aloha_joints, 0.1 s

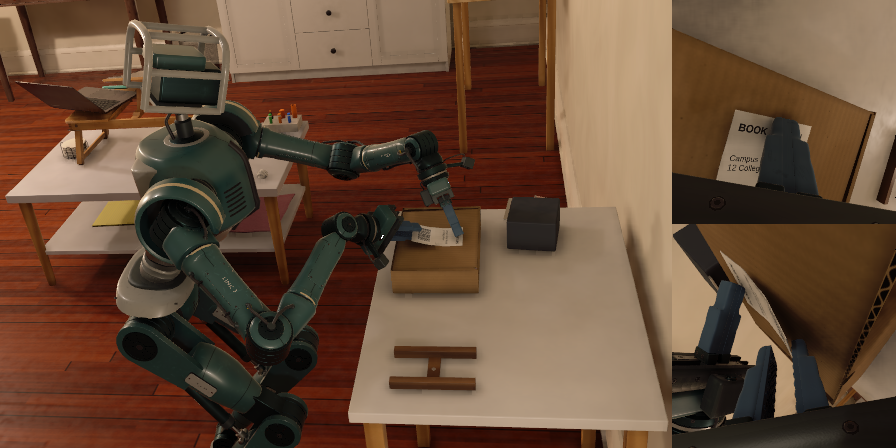R joints 51 40 -59 121 -150 51 149, 513 -28 83, 70 58 -42, -53 3 -85, 15. L joints 66 8 -47 72 -124 81 53, 613 -22 76, 35 -46 -82, 2 -87 49, 0. Torso joints 245. Base. Camera 624 -1663 1068, -15 85 -50, 99 10 -12
[1.154, 0.143, -0.820, 1.259, -2.166, 1.412, 0.919, 0.00, 0.887, 0.691, -1.037, 2.108, -2.616, 0.885, 2.597, 0.13, 0.245, 0.000, 0.000, 0.000]

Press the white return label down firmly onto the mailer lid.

[1.164, 0.142, -0.818, 1.267, -2.160, 1.432, 0.930, 0.00, 0.874, 0.763, -0.978, 2.190, -2.554, 0.914, 2.581, 0.16, 0.245, 0.000, 0.000, 0.000]
